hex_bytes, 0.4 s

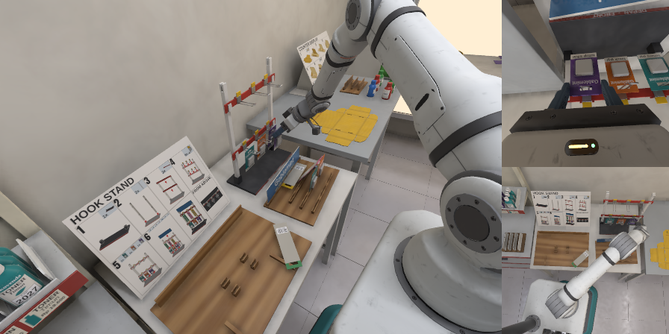R 77 533 857, -56 74 38, -57 0 -82, 59. Base. Camera 1415, -5 64 76, 100 8 0

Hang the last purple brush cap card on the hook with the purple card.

7B97F98648008008007BD800800800
